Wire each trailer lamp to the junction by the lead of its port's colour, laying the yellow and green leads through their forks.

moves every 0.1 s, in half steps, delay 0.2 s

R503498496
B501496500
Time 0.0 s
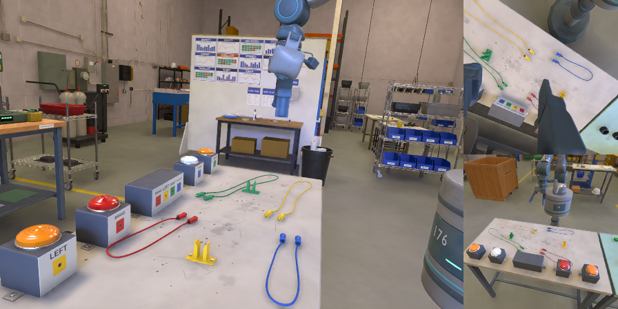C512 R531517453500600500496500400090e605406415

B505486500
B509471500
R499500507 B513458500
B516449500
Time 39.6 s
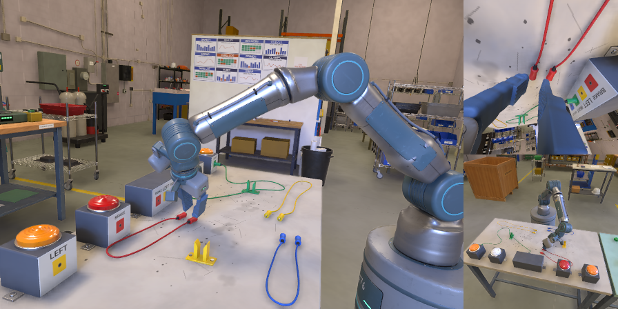C512 R474586453504584554419471551023e558491429

R504520498
R504514500
R503510501
hold
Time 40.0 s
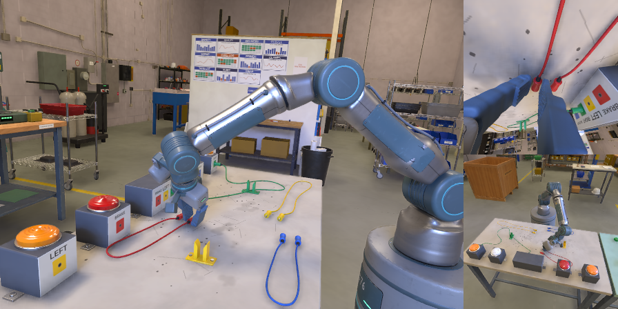C512 R475593453504584554419471551018e556494429

hold
R501504502500500500483
hold
hold
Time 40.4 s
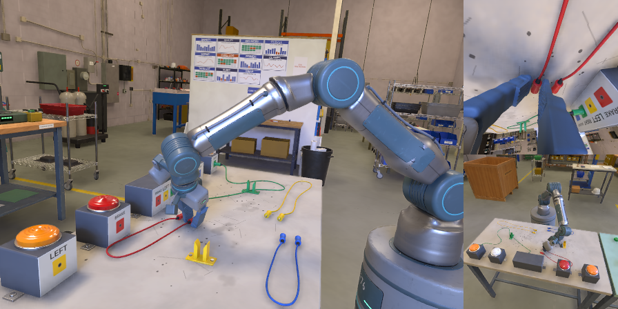C512 R475593452504584554419471551018e555494429

hold
hold
hold
R500496500500494500500
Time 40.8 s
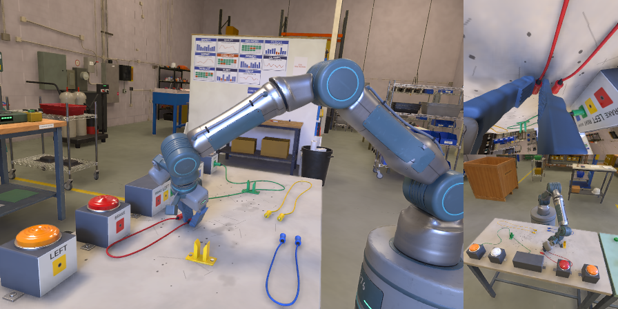C512 R475594452504584554419471551012e555494429

R496486497500484500500
R494472492501472502500
R493460488501466502500
R491458487500462500500
R489460488499462498500
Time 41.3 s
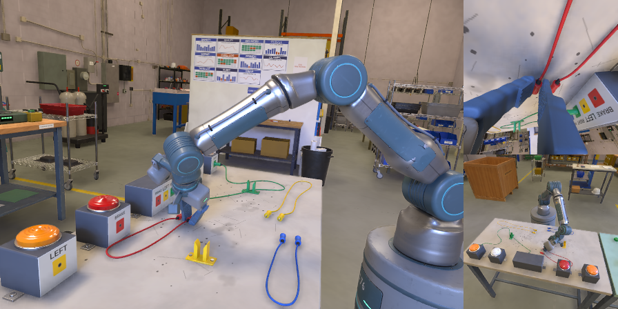C512 R474592452498584554414471542012e558491428

R488462486498462501500
R489464483498462501500
R488468481500460500500
R485472481500460500500
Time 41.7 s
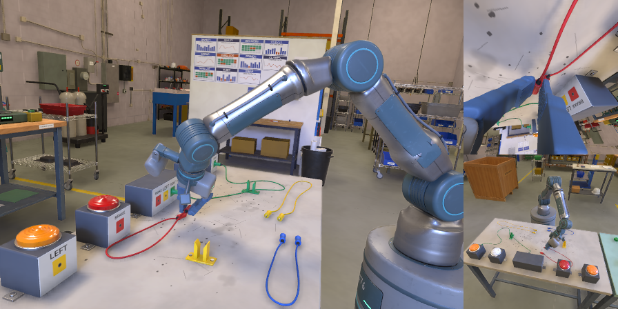C512 R471584448484584552406471517012e565484428

R483476477498462501500
R484480474498462501500
R482482471498460501500
R481484469500460500500
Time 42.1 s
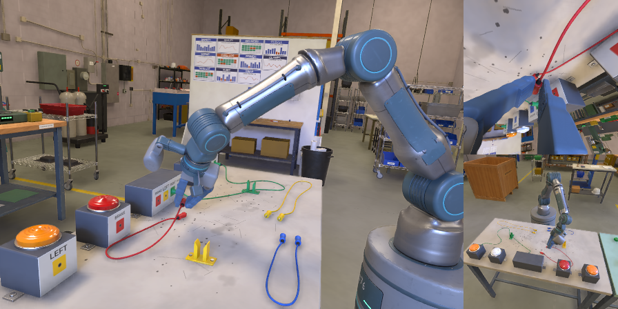C512 R468578444470584545405471490012e571479428

R481488467500462500500
R480494466498462501500
R480496466498460501500
R479496464498460501500
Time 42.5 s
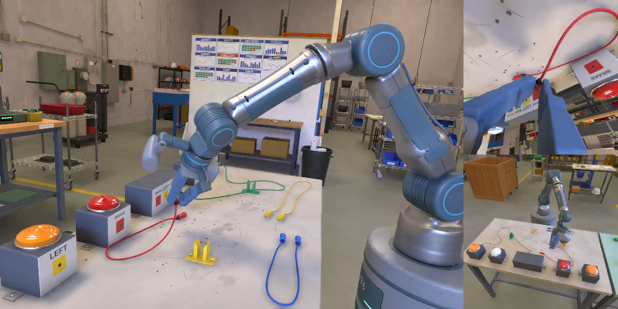C512 R464575437458584535411471463012e574476429

R479498464498462501500
R479500464498462501500
R481502465498460501500
R481504465500460500500
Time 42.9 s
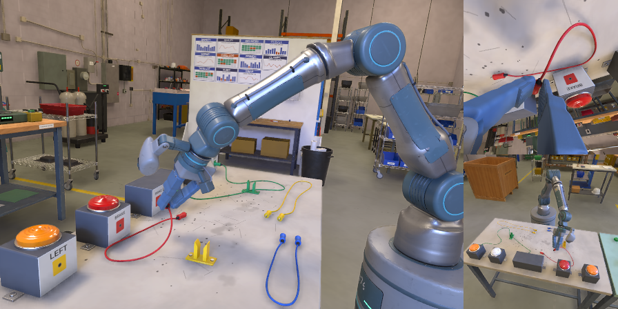C512 R459575429450584522425471440012e574475429

R482508466500462500500
R483514468498462501500
R484518470498460501500
R485522472498460501500
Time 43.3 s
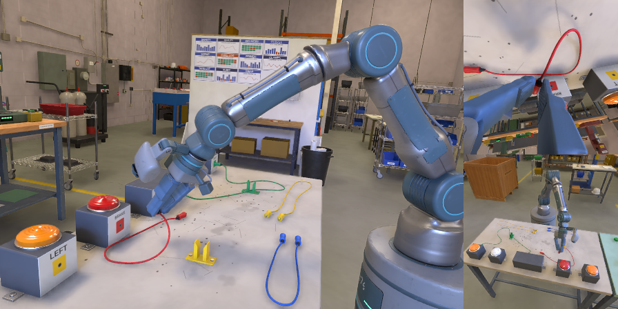C512 R455577422446584507445471422012e573477430

R485530476500464500500
R486540482500468500500
R488536490500480500500
R492526497498490501500
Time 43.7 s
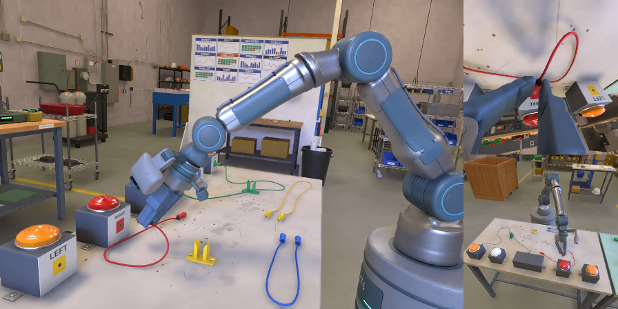C512 R451582416446584492468471410012e568480431

R497512499
R501502502
hold
hold
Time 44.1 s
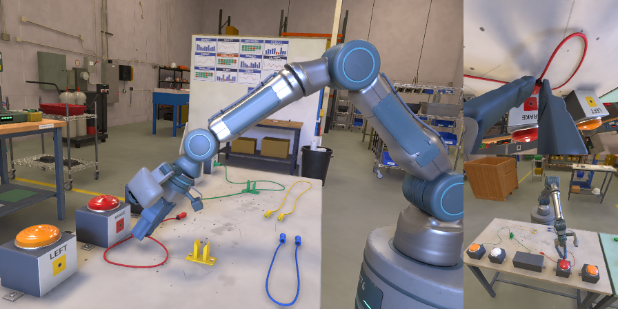C512 R449589415447584486477470407012e564484432

hold
hold
hold
R502496499
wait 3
R491490505
R479484507
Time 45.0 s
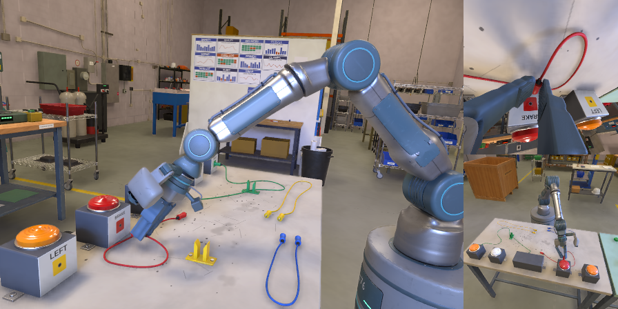C512 R449588414447584486477470407012e564484432

R475484509
R480490508
R486492507
R489494506
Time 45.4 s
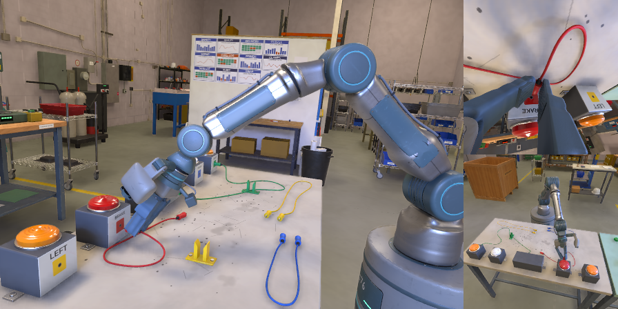C512 R445586416447584486477470407012e562486432

R488496504
R487496505
R483496507501500502500
R475498509
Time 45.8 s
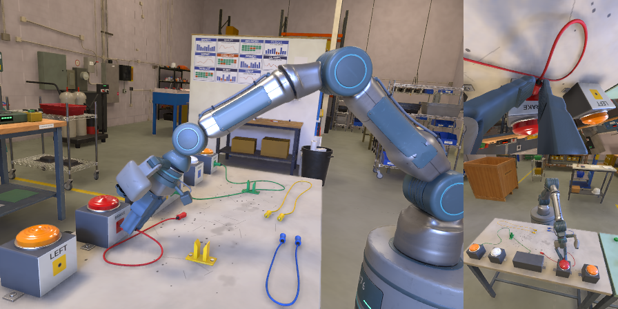C512 R442586416448584486477471407012e561487433

R471498509
R468498508
R474498507
R476498506
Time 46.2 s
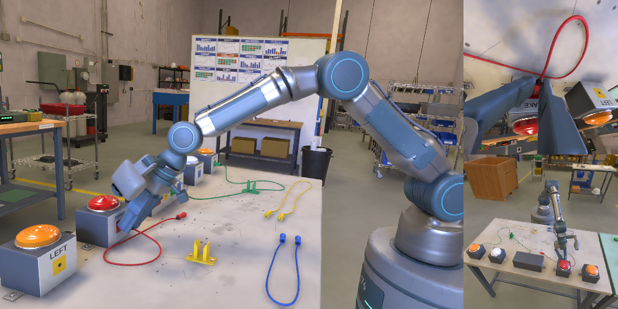C512 R441586417450585486476471407012e559490433

R489498501
R501498497
R505498497
hold
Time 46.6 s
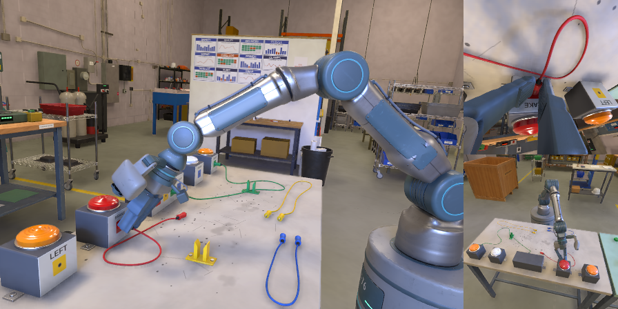C512 R441586417448585486477471407012e558490433

hold
R502498499500500500511
hold
hold
R502496499500502500500
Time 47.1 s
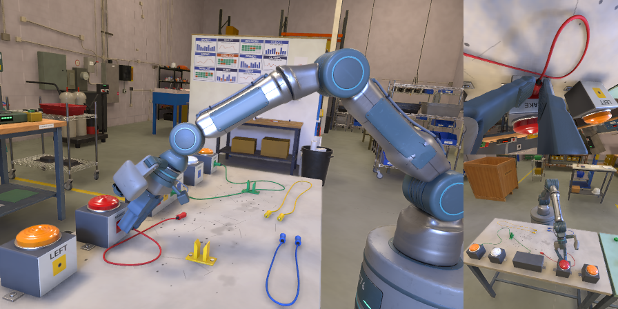C512 R441586417447584487477471407012e560489433

R506490503500508500500
R512484510500516500500
R518478513500528500500
R523474517500536500500
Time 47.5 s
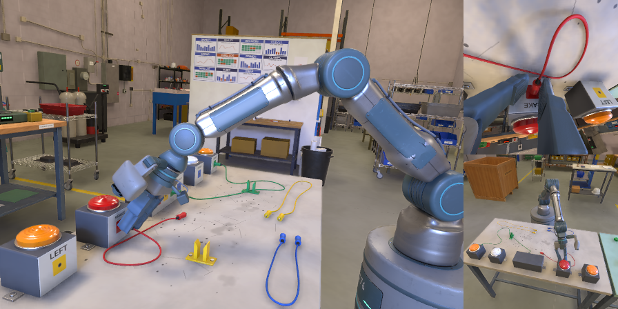C512 R441585417447584488475471408023e560488432

R526472523501540502500
R525472525501540502500
R525478525500540500500
R523480526500540500500
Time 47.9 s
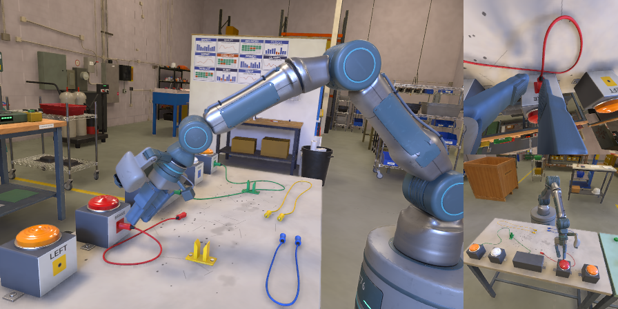C512 R445581420445584500454471416023e565484431

R524482528502540499500
R522484529502542499500
R521486532500542500500
R520490534500540500500
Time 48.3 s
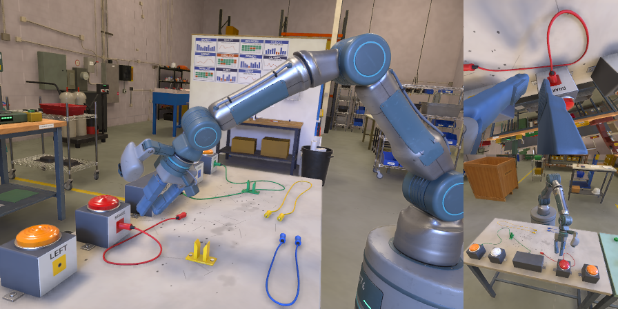C512 R449577426448584516433471432023e568481429

R521492536500540500500
R522494538500540500500
R521496539500540500500
R521496539502540499500
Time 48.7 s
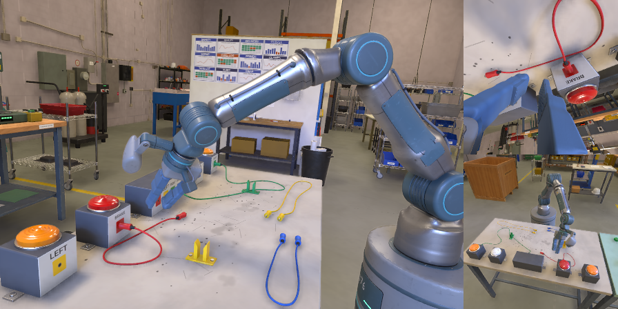C512 R453575433455584530416471455023e568481428

R521498539502540499500
R521500539500540500500
R520504537500540500500
R520504537502540499500
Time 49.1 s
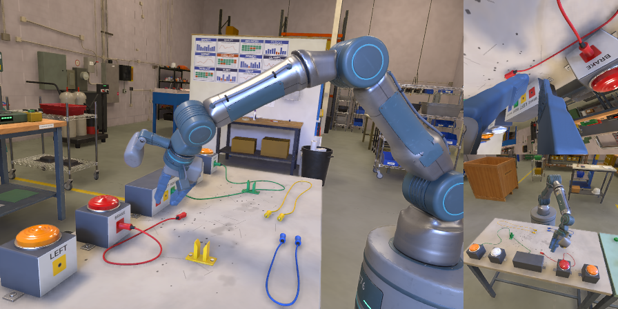C512 R457575441466584542406471481023e566483428

R519506535502540499500
R520510534500540500500
R519512533501540502500
R519514531503540501500
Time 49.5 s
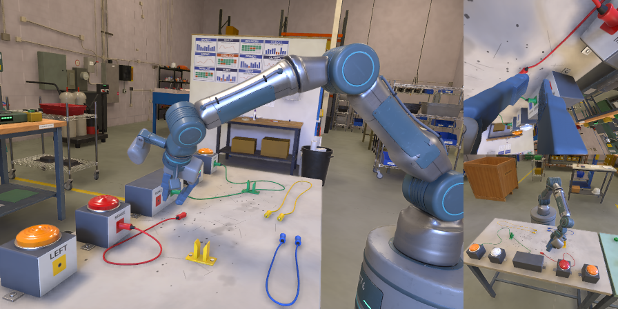C512 R461576448479584550405471509023e562487429

R518516529502538499500
R517518527500536500500
R514516522500530500500
R512510514500522500500
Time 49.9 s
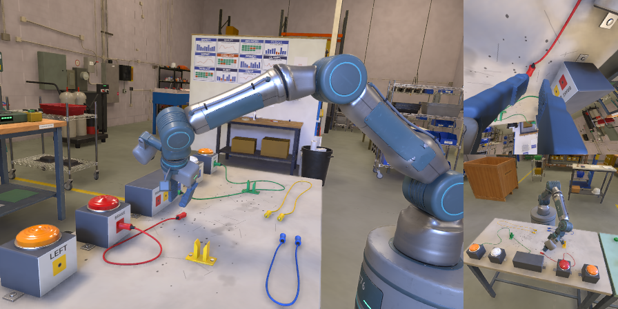C512 R464580455494584554411471536023e557493430

R508506507
R504500503500504500500
hold
hold
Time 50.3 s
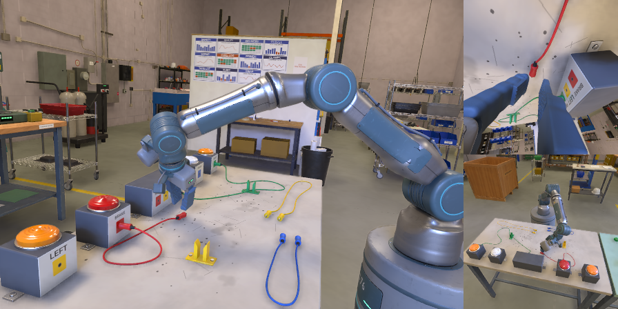C512 R466583458503584554418471550023e553497432

R503508501
R503520501
R503532501500502500500
R503536501500504500495
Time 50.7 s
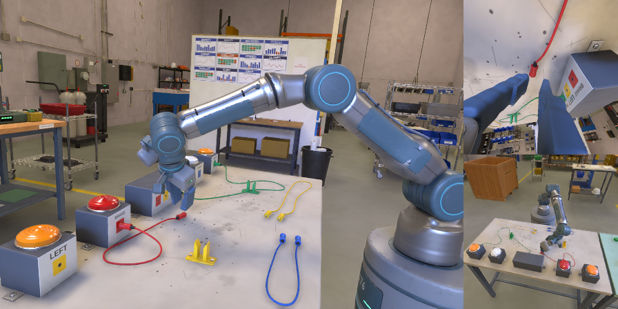C512 R466584458503584554419471550023e553497431

R504532500
R504524500
R506516499
R504512500
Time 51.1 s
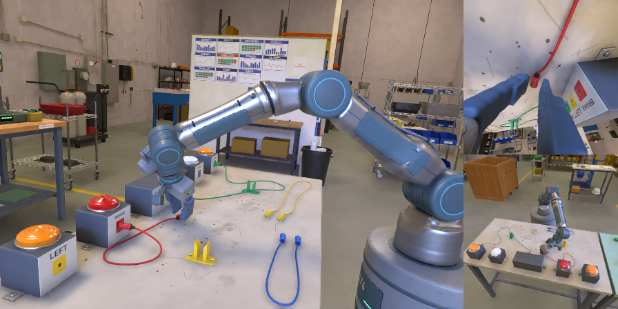C512 R466591458505584554420471552022e551500431

R503506501
R501504502500500500483
hold
hold
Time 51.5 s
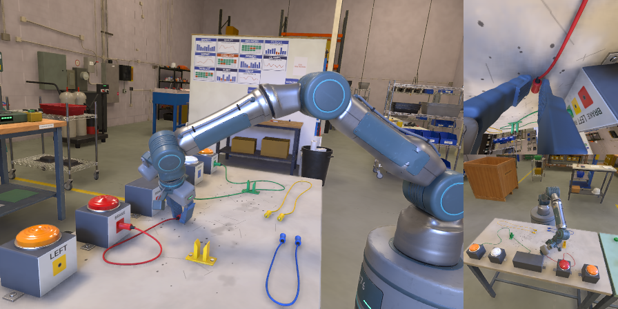C512 R466593458505584554419471552017e550501431

hold
hold
hold
R500498500500490500500
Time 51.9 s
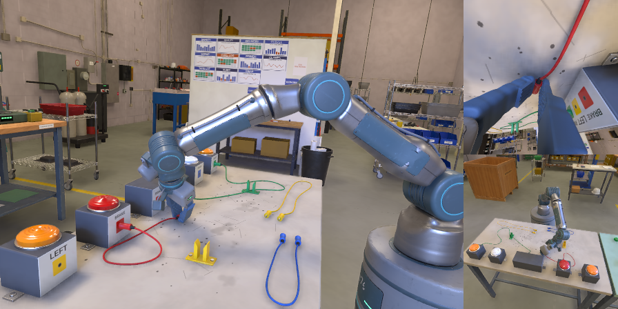C512 R466594458505584554419471552012e550502431

R498492501500480500500
R498484501498472501500
R499476503498466501500
R501474502499462503500
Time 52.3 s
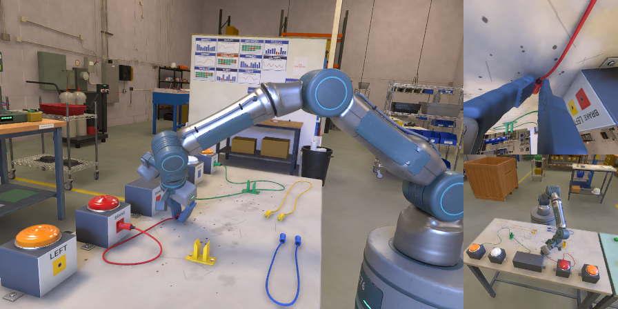C512 R466593458500584555415471544012e551500431

R498476501500462500500
R497476499500462500500
R497476499500462500500
R500476500498462501500
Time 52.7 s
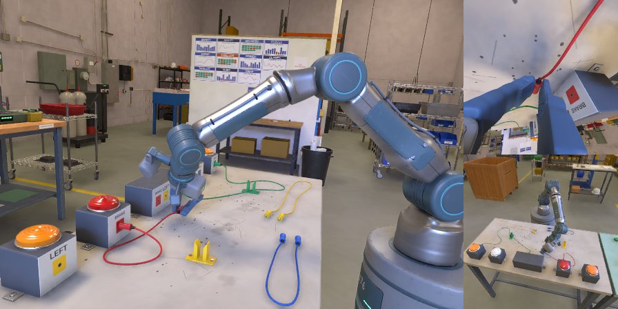C512 R465589458485584552406471520012e558491432

R500476500498462501500
R498476501500462500500
R497476499500462500500
R499476498500462500500
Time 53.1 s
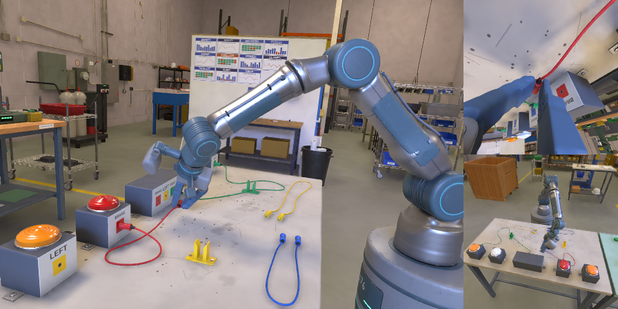C512 R465584458471584546405471493012e565483434

R499476498498462501500
R500476500498462501500
R500478500498462501500
R500480500500462500500
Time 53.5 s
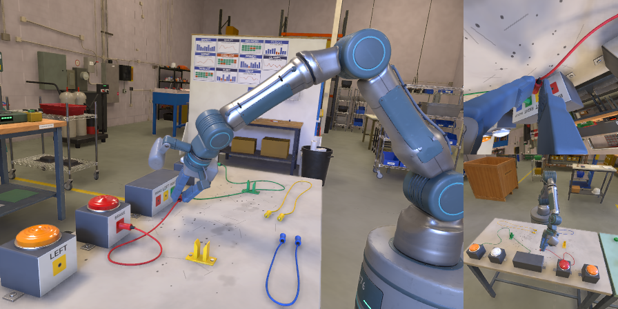C512 R464580458459584536410471467012e571477436

R497480499500460500500
R499484503500460500500
R500488504498462501500
R502500504500462500500
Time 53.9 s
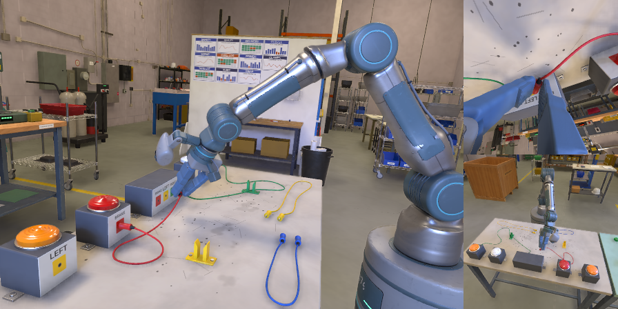C512 R463576458451584524423471443012e576473440

R501510502500462500500
R501516502500460500500
R502518499500460500500
R501518497500460500500
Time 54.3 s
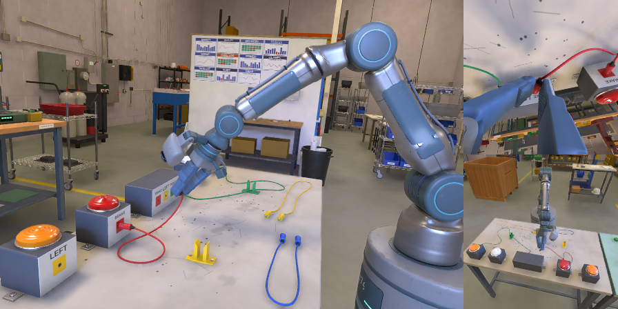C512 R463577458446584509442471424012e578472444

R503522496500462500500
R499528498500462500500
R496532497500466500500
R493530499498478501500
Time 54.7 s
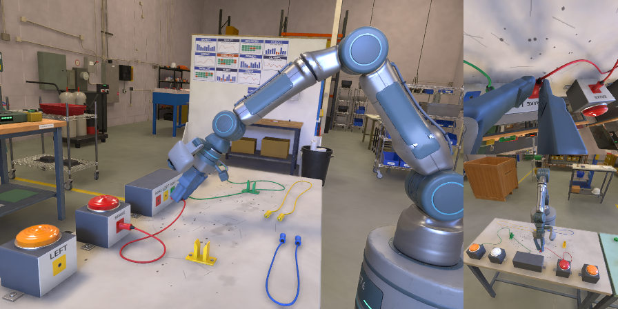C512 R463582458446584494465471411012e576474449

R494522501500490500500
R498512501
hold
R502498499
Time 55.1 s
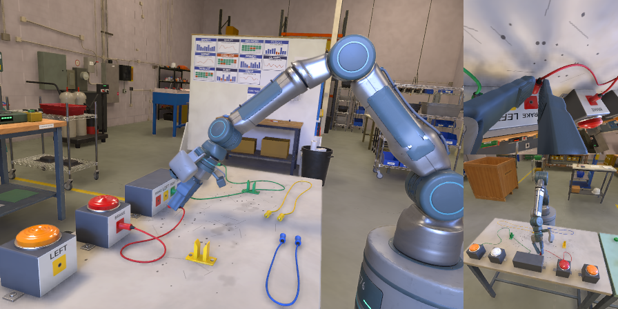C512 R461588458447584487477471407012e572478452

hold
R500498500
R489492501
R480486504
R476484506
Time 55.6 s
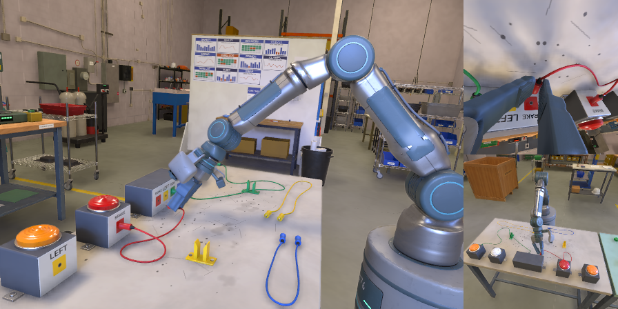C512 R461588458447584487477471407012e571478452

R480488506
R486492503
R488494504
R490496503
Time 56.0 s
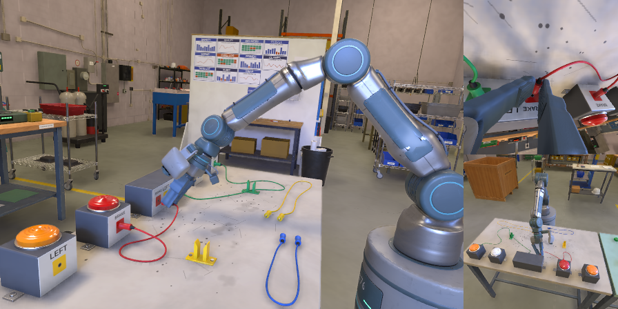C512 R456586460447584487477471407012e569480452

R488498504
R482498505
R474498507
R470498507
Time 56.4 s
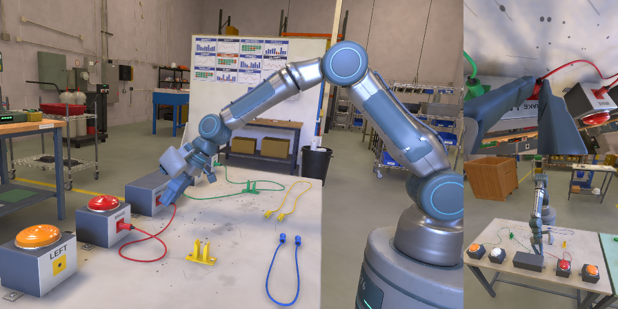C512 R455586460448584487477471407012e568482453

R470496507
R472498508
R474498507
R488498502
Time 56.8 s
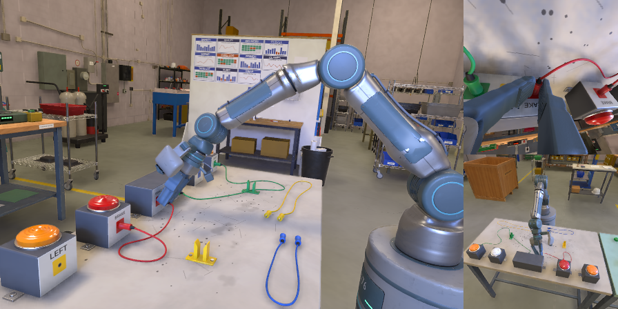C512 R453586461450586486476471407012e565484453

R501498497
R503498496501500506500
hold
hold
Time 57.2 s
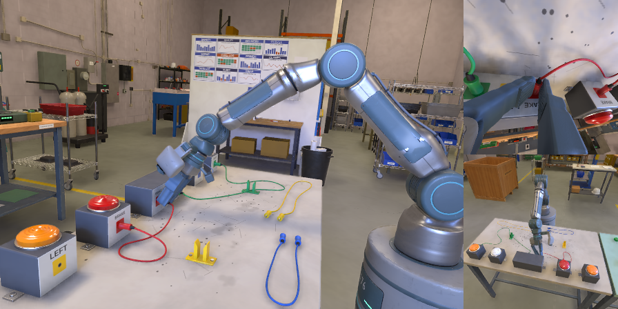C512 R453586461448584487477471407012e566483453

R501498497500500500511
hold
hold
hold
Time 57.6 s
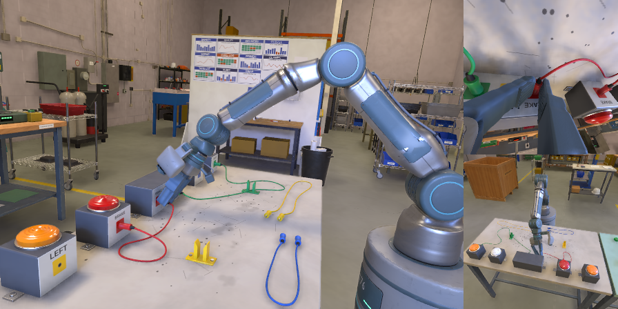C512 R453586461448584487477471407012e567482453

R510490497500504500500
R520482494500512500500
R536470490501520497500
R549464486499526494500
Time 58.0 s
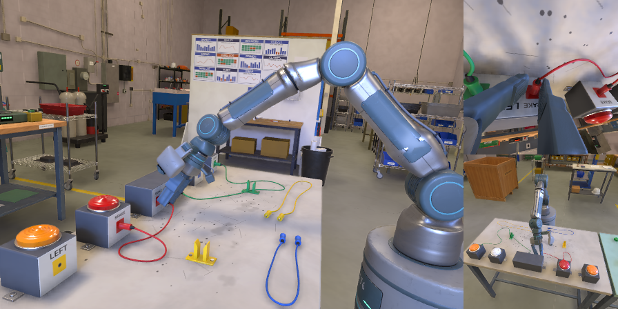C512 R454585460447584488475471408023e567482453

R558460481499532494500
R566466479500536491500
R571474476500538491500
R573480475499538494500
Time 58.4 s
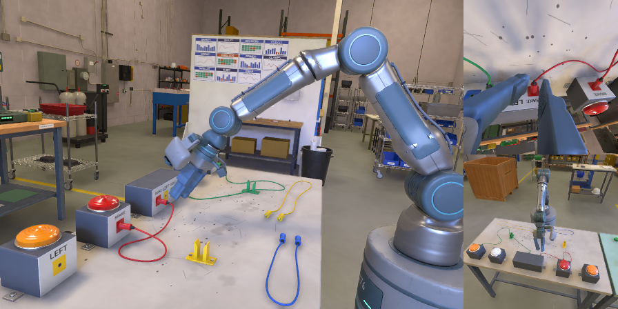C512 R464578457449586498456472415023e576474448

R575488474499538494500
R577494475499538494500
R577498475500538496500
R576498473500538496500
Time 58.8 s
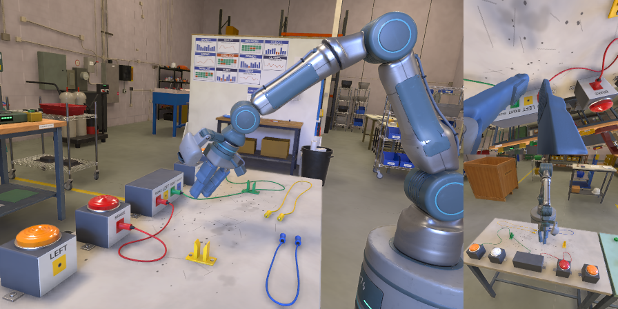C512 R479575452454588510433474430023e587467442

R576498473501540497500
R576498473501540497500
R577498475502538499500
R577498475504538498500
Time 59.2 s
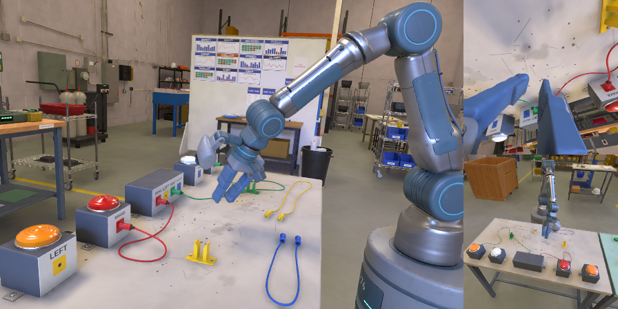C512 R495575447460589523416475451023e596462437

R576498476504538498500
R573498475504538498500
R574502477505540497500
R571504476505540497500
